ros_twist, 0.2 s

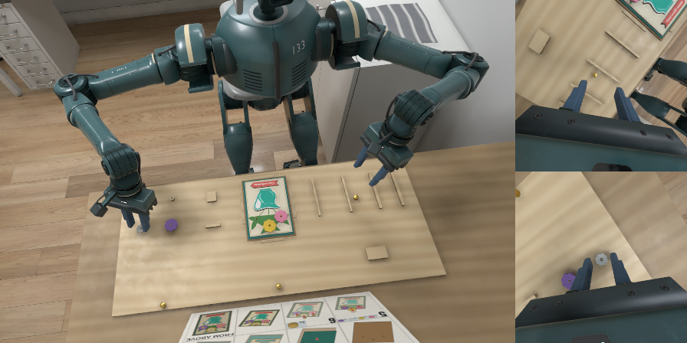R 441 -422 38, 30 -14 -94, -43 -90 -1, 33. L 437 170 106, 11 -29 -95, -94 -34 0, 51. Base. Camera 821 -126 851, -51 3 -86, 16 99 -5

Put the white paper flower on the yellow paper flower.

right_twist: {linear: {x: 0.011, y: -0.005, z: -0.039}, angular: {x: 0.00, y: 0.00, z: 0.00}}
right_gripper: {position: 0.033}
left_twist: {linear: {x: 0.000, y: 0.000, z: 0.000}, angular: {x: 0.00, y: 0.00, z: 0.00}}
left_gripper: {position: 0.051}
cmd_vel: {linear: {x: 0.000, y: 0.000}, angular: {z: 0.00}}
